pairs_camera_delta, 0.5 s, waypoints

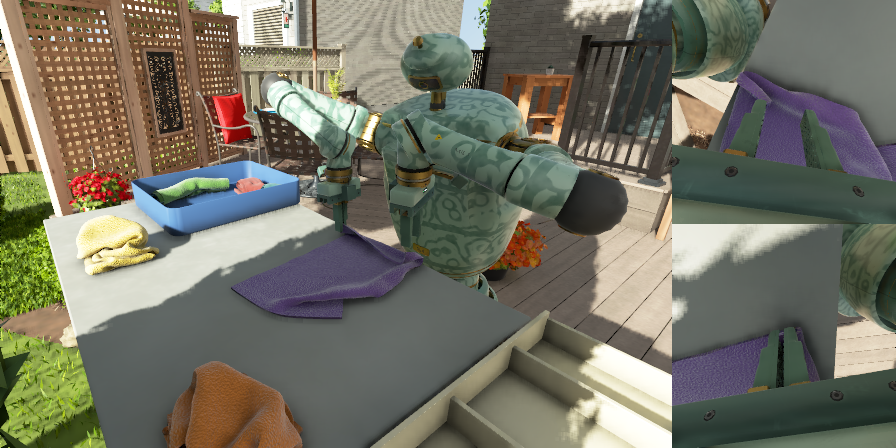R 13 6 1007, 4 95 31, 72 -24 64, 3. L 155 24 797, 6 87 48, -54 43 -72, 37. Base. Camera 1232, 1 -92 -39

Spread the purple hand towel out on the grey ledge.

R: position x=+0 y=+0 z=+0 rotation rx=-0.1 ry=+0.1 rz=+0.2 grip=-1 | L: position x=-5 y=+1 z=+9 rotation rx=+1.3 ry=-13.7 rz=-14.8 grip=-3 | base forward=+0 left=+0 turn_left=+0.0
